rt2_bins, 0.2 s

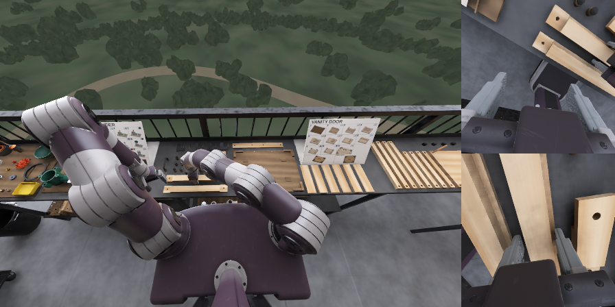R 393 198 22, 0 1 -100, 100 0 0, 49. L 294 363 193, 0 -1 -100, 34 -94 1, 94. Base. Camera 11 1 905, 53 -2 -85, -3 -100 0

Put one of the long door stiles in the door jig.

0 128 128 128 128 129 128 185 128 128 128 128 128 128 0 128 128 128
